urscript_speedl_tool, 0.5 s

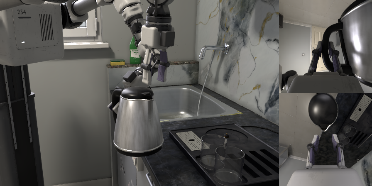R 39 155 705, -6 100 7, 78 0 62, 41. L -83 287 848, -62 62 -48, 60 -2 -80, 20. Camera 470, 0 27 96, 100 1 0

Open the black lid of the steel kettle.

speedl(in_tool([0.011, -0.008, 0.047, -0.04, -0.02, 0.00]), a=5) # right
rq_move(145) # right
speedl(in_tool([0.000, 0.000, 0.000, 0.00, 0.00, 0.00]), a=5) # left
rq_move(255) # left
